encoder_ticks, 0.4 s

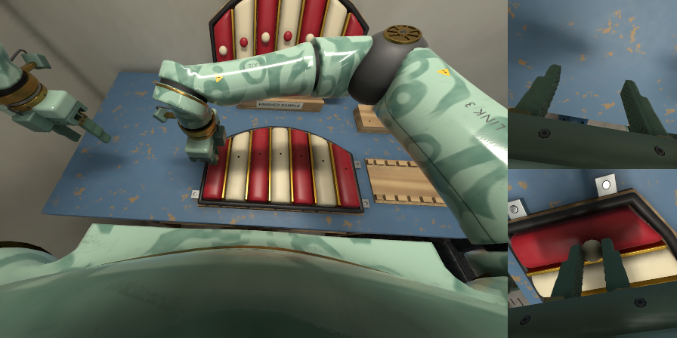R joints 96 -9 -97 91 -126 101 -20, 367 123 70, 0 0 -100, 100 -1 0, 21. L joints 83 89 -73 123 124 -108 68, 376 419 126, 0 0 -100, 0 -100 0, 68. Torso joints 266. Base. Head 3 66. Camera 156 4 471, 41 2 -91, 5 -100 0
3142,1947,947,3082,615,3198,1816,21,2997,3066,1212,3447,3460,814,2822,68,266,0,0,2048,2082,2798

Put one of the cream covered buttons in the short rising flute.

3116,1947,932,3076,598,3182,1821,36,2998,3066,1212,3447,3461,814,2823,68,266,0,0,2048,2082,2797
